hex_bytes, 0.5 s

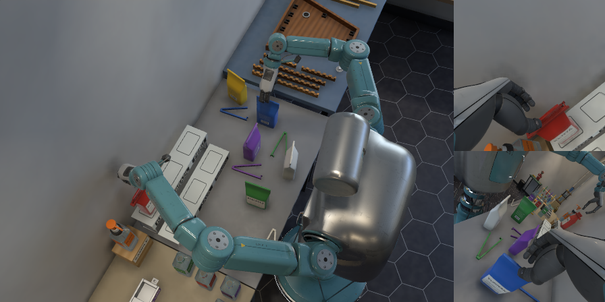R 75 1440 968, 0 100 0, -45 0 -89, 20, tips 15 29 124, 21 64 125, 4 64 125. L -376 1291 550, 1 100 2, 90 0 -44, 28, tips 15 -25 125, 21 -69 126, 4 -68 126. Base. Camera 1641, -6 89 45, 100 6 0

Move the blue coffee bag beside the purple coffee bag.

7EB7FA8D68008027F1C9A800800800800800800800800800800800800800800800B3C800800800800800800800800800800800800
